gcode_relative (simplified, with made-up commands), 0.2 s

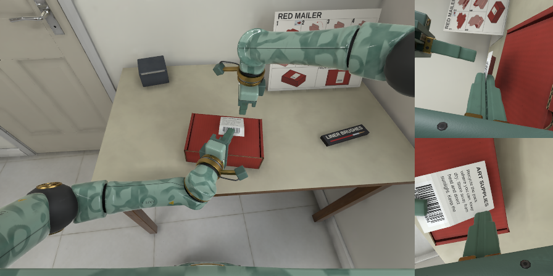R 565 -111 149, 0 0 -100, 99 -11 0, 0. L 489 -69 130, 89 -45 -13, -15 -1 -99, 0. Base. Head 0 55. Camera 129 0 619, 57 0 -82, 0 -100 0

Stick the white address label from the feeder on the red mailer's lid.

T2 G91 G1 X-4.3 Y1.9 Z-2.7
